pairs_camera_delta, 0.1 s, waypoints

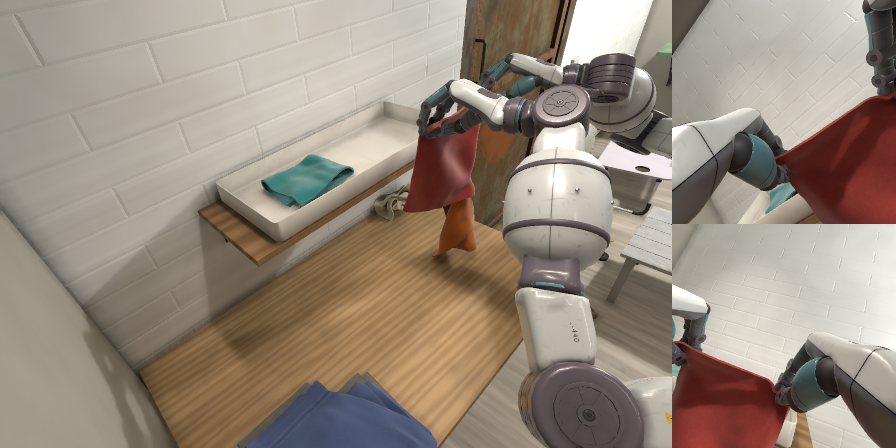R 354 -303 904, -67 41 62, -55 -84 -3, 0, tips 21 50 154, 30 63 155, 7 63 154. L 204 -207 802, -54 33 77, 55 84 2, 0, tips 19 -48 154, 31 -61 154, 4 -62 154. Base. Camera 844, -11 -78 -61

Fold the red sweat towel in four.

R: position x=+2 y=-11 z=-3 rotation rx=+0.9 ry=-0.4 rz=+0.4 thumb thumb_x=+4 thumb_y=+36 thumb_z=-17 index index_x=-2 index_y=-24 index_z=-12 middle middle_x=+0 middle_y=-11 middle_z=-6 | L: position x=+2 y=-11 z=-3 rotation rx=+0.4 ry=+0.0 rz=+0.3 thumb thumb_x=+7 thumb_y=-37 thumb_z=-17 index index_x=-3 index_y=+23 index_z=-11 middle middle_x=+2 middle_y=+11 middle_z=-6 | base forward=+1 left=+0 turn_left=+0.0
